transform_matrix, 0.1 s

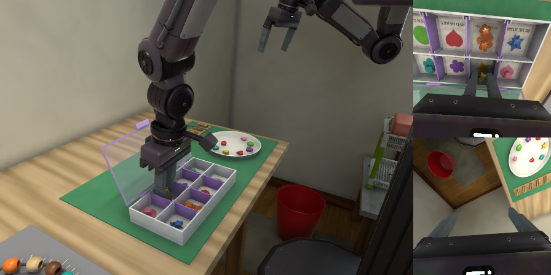R 377 -73 1066, 26 -4 -96, 25 97 2, 110. L 341 479 818, 11 1 -99, -14 99 0, 19. Camera -19 819 1169, 54 -73 -42, -79 -61 3
right matrix: -0.932 0.255 0.259 0.377 0.252 0.967 -0.044 -0.073 -0.262 0.024 -0.965 1.066; gripper: 0.110
left matrix: -0.984 -0.140 0.106 0.341 -0.139 0.990 0.015 0.479 -0.107 0.000 -0.994 0.818; gripper: 0.019

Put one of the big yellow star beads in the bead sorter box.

right matrix: -0.932 0.255 0.259 0.377 0.252 0.967 -0.044 -0.074 -0.261 0.024 -0.965 1.066
left matrix: -0.985 -0.140 0.103 0.342 -0.140 0.990 0.012 0.479 -0.104 -0.002 -0.995 0.802; gripper: 0.034
